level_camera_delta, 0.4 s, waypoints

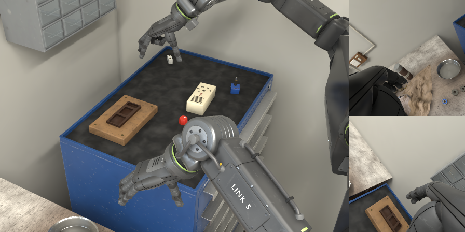R -23 552 988, 0 100 0, -98 0 21, 81, tips 13 -10 103, 20 89 104, 5 89 105, -9 34 62, -18 32 62. L -25 604 545, 0 100 0, 98 0 -21, 81, tips 13 10 103, 18 -89 104, 3 -90 105, -11 -90 102, -24 -88 86. Base. Camera 848, 2 60 80, 100 -3 0

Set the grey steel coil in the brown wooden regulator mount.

R503504501500499500495t500507501i500490501m500492500r500500493l501500489 L500500500 B500500500
